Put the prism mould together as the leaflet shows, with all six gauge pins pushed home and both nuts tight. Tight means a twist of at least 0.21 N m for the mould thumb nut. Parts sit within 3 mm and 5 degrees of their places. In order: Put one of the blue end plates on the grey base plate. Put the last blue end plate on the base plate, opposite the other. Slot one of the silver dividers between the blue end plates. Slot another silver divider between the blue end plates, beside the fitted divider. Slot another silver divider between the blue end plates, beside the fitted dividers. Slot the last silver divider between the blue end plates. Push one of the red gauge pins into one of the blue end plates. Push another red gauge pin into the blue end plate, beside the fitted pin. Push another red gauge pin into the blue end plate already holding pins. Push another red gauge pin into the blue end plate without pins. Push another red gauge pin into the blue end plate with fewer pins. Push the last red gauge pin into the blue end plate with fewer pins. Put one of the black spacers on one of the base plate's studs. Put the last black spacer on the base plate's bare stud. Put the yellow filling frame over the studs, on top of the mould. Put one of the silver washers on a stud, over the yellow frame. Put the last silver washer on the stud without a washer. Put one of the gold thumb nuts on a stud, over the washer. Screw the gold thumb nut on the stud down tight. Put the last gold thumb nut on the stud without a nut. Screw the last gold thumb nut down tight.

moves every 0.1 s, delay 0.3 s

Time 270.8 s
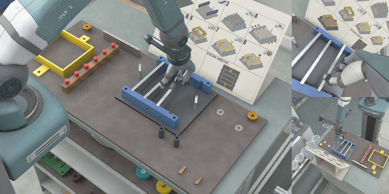C548 R518747476471592474572539558000t542525622i519538612m506540564e481609446

Rt506500498
Rt506500498
Rt506500498
Rt506500498
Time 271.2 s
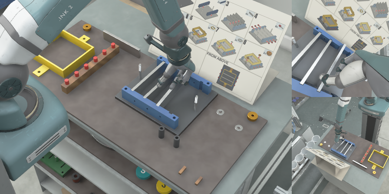C548 R518747476471592474572539558006t551518620i519538612m506540564e481609446

Rt505501498
Rt505501498
Rt505501498
Rt505501497
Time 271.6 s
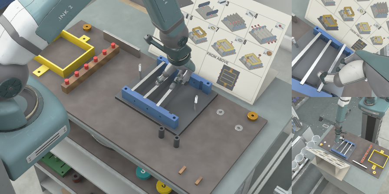C548 R518747476471592474572539558006t558518618i519538612m506540564e481609446

Rt496493501
Rt492508504
Rt489523503
Rt493527500
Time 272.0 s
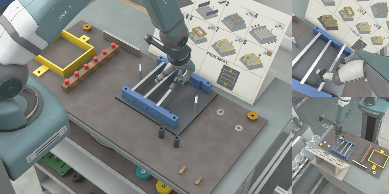C548 R518747476471592474572539558005t565519615i519538612m506540564e481609446

Rt495525496
hold
hold
hold
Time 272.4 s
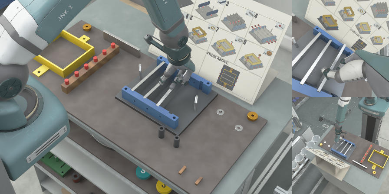C548 R518747476471592474572539558000t554536618i519538612m506540564e481609446

hold
hold
R501505502500499500500
R501511503
R501514503500499500500
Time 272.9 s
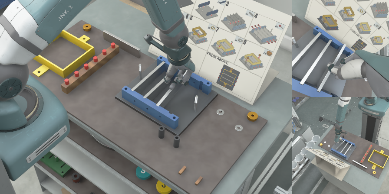C548 R518747476471592474572539558000t552551615i519538612m506540564e481609446

R502513503
R502513503
R502513503
R501512503
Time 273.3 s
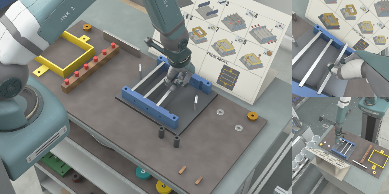C548 R518750477472592474571539559000t552551615i519538612m506540564e482612447

R500511503
R499508502i502503502
Rt500496501i502505502
Rt501493501i503506503
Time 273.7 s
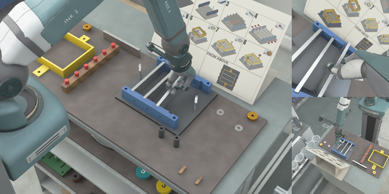C548 R519756479472592474571538559000t552551615i518536611m506540564e484617449

Rt501490502i503508504
Rt488503502i501505503
Rt482512500i500502502
Rt483516497i499496499
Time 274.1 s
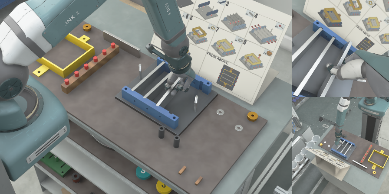C548 R519757479471592474571538559000t553547615i520540612m506540564e485619450

Rt484521493i499493497
Rt484521493i499492496
R502502499t484520494i500490494
Rt489513497i500489492
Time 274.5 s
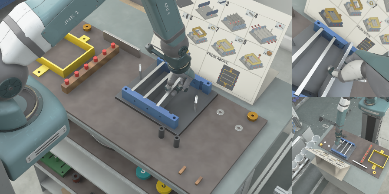C548 R519757479472592474571538559000t545547617i521544615m506540564e485618450

hold
hold
hold
hold
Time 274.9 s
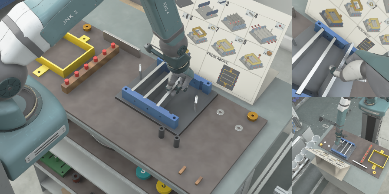C548 R518757479472592474571538560000t543550617i520544616m506540564e485618450

R502501500
R501499500499500501500
R500497500
R500495500498500502500
R501493500497500504500
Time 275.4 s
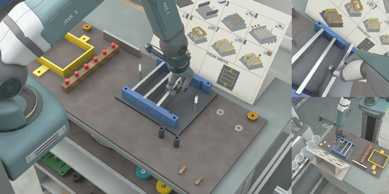C548 R518757479472592474571538560000t544550617i520542615m506540564e484618450

R501492500497500504500
R501491501497500504500
R501491501496501505500
R500492502496501506500i500492494
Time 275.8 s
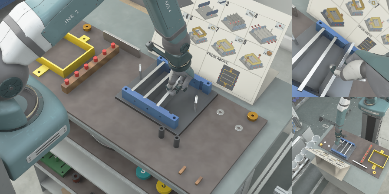C548 R518756479469590470568543559000t544554615i520543615m506540564e484618450

R500493502496500505500i499489491
hold
Ri499490493
Ri499490493
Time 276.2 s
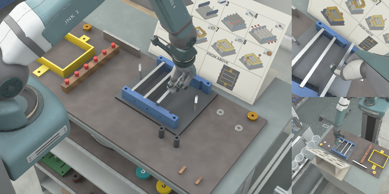C548 R518753478462586466565551556000t544555615i520543615m506540564e484618449

Rt490507499
R499498500
R499496500499500502500
R499493500498500503500
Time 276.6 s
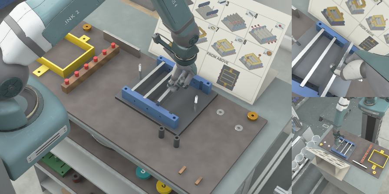C548 R518752479461585465564553556000t544554615i520543615m506540564e485618450

R499492500497500504500
R500492500497500504500
R501493499497500505500
R501494498496501505500
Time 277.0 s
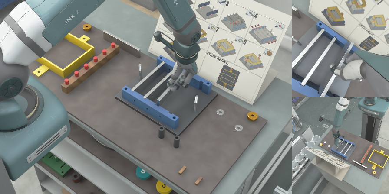C548 R518751478459583463562556555000t545554615i520543615m506540564e485618450

R501495498
hold
hold
hold
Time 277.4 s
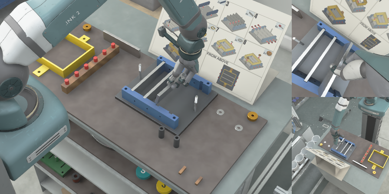C548 R518748478453578459559562551000t545555615i520543615m506540564e485619450

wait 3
R501499500
hold
R500499500
hold
hold
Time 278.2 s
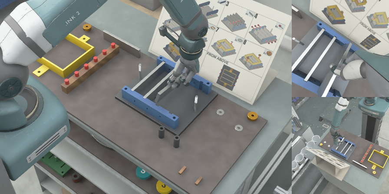C548 R518748478453578459559563551000t545555615i520542614m506540564e485619450

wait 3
R500498500501500500500
R500495500502500498500
R500492500503500497500
R500494499504500496500
R500498500504499495500
R500501500505499495500
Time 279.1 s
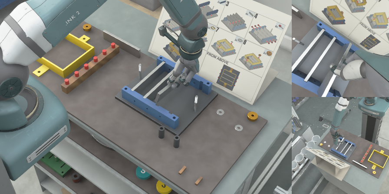C548 R518748478453579460559562552000t545555615i520542614m506540564e485618450

R499502501504500495500
R499501500503500497500
hold
hold
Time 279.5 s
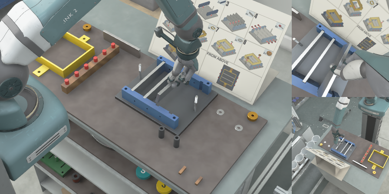C548 R518747478458583463562556555000t545555615i520542614m506540564e483615448

hold
hold
hold
R499498501
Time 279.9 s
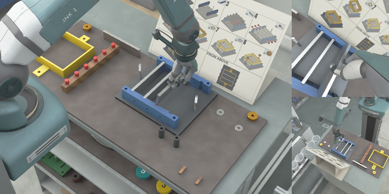C548 R518748478462586465565552556000t545555615i520542614m506540564e483614448

hold
R499498501
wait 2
Rt491493505i500499500
Rt481496505
Rt477497505
Rt476501503i500499499
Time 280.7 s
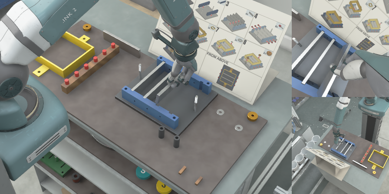C548 R518748478462586465564552556000t545555615i520542614m506540564e483614448

Rt477503501
Rt478506500
Rt478507499
hold
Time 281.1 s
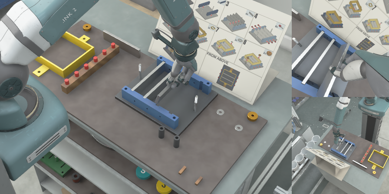C548 R518748478462586465564552556000t543551617i520543616m506540564e483614448

hold
R499497500502500498500
R499497500504500496500
R501498500504502496500
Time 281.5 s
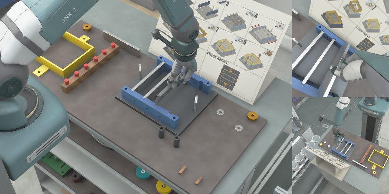C548 R518748478462586465564552556000t543552616i520544616m506540564e483614448

R502501500502503498500
hold
R501500501501501500500
R500498501
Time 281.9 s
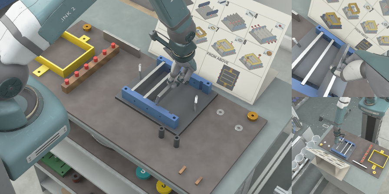C548 R518748478465588468567547557000t543552616i520544616m506540564e482613448

hold
hold
R499501500
R499503500
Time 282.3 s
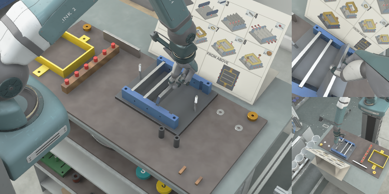C548 R519748478465589470569546556000t543552616i520544616m506540564e483613448

R500503499
R501502499
R500502500
R499502501
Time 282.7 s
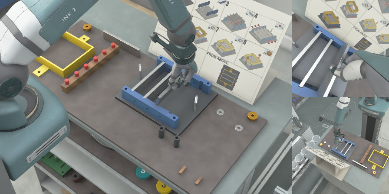C548 R519749478465589470569546556000t543552616i520544616m506540564e483614448

R498503502
R497503502
hold
hold
